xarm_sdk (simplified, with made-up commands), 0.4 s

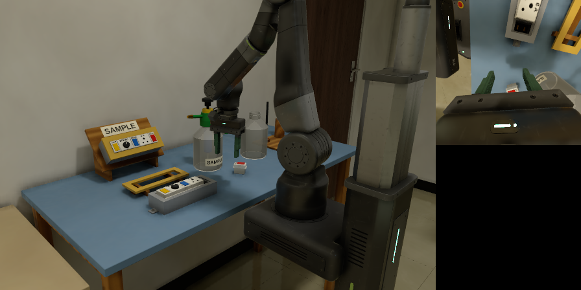R 371 -11 124, 0 1 -100, 95 30 0, 62. Base. Camera -470 839 548, 68 -66 -32, -69 -72 1
arm.set_servo_cartesian([371.4, -11.4, 124.0, 179.7, -0.2, 107.5])
arm.set_gripper_position(478)
base.move(0.0, 0.0, 0.0)

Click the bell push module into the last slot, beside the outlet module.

arm.set_servo_cartesian([391.8, -101.4, 113.4, 180.2, 0.0, 119.6])
